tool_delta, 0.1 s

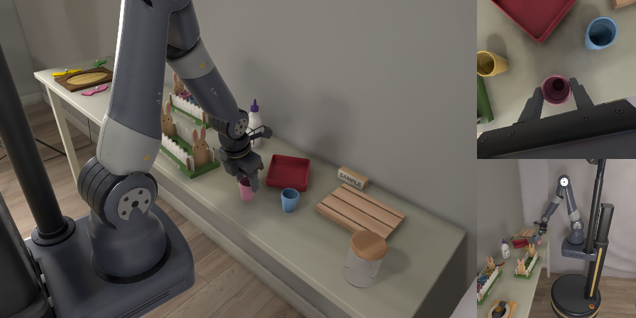R 37 584 743, 22 95 21, 70 0 -72, 47. Base. Camera 1501, 1 56 83, 100 -2 0

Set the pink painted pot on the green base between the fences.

R514496461500500500497
